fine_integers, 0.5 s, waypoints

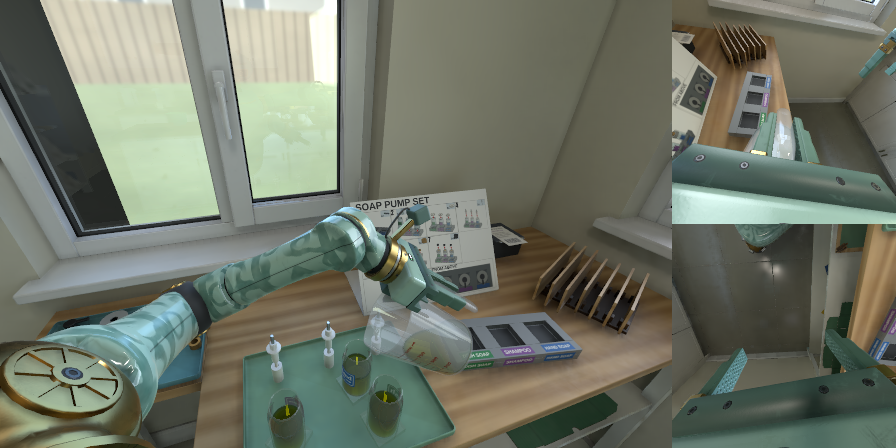R 521 -207 218, 0 0 -100, 35 94 0, 110. L 534 159 249, 59 -61 -53, -72 -69 -1, 22. Base. Head 43 28. Camera 156 62 565, 64 60 -48, 68 -73 0
52085,-20732,21772,5540,30922,2,11000,53353,15867,24851,22609,-9668,12640,2186,0,0,0,7540,4949

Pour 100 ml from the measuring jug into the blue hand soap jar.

52002,-20753,21804,5551,30932,-64,11000,56493,12775,25206,25725,-10949,8163,0,20,-8,1,7539,4949
